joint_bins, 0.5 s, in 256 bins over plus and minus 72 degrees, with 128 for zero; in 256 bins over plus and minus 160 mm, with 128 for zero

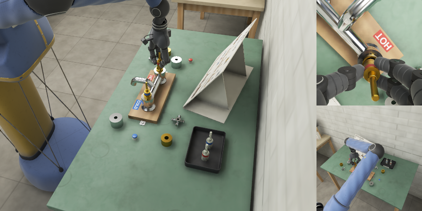R joints 115 18 -116 99 -67 23 40, 762 1 136, -3 5 -100, -64 77 6, 12, tips 0 -18 175, 15 17 178, -15 17 177. Torso joints 650. Base. Camera 977 -978 894, -16 68 -72, 98 20 -3

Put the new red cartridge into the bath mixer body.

126 128 128 128 129 126 128 0 128 128 128 128 128 128 128 128 128 128 128 128 128
